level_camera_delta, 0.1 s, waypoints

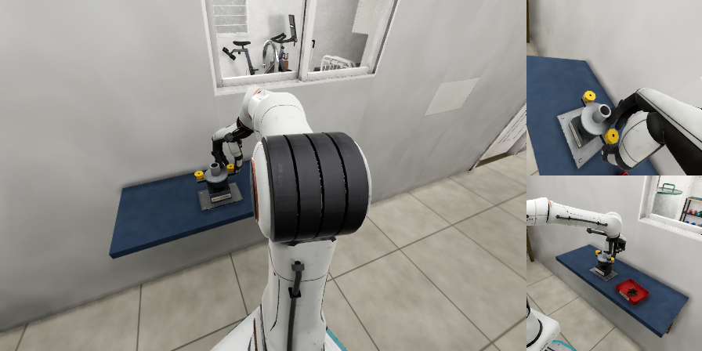R -127 466 623, 0 100 1, -78 -1 62, 46, tips 22 32 177, 34 99 178, 8 99 179, -14 57 94, -30 56 85. Base. Camera 613, 0 64 77, 100 0 0

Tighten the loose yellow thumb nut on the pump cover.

R503500502499501499498t500502500i500499499r500500500l500500500 B500500500
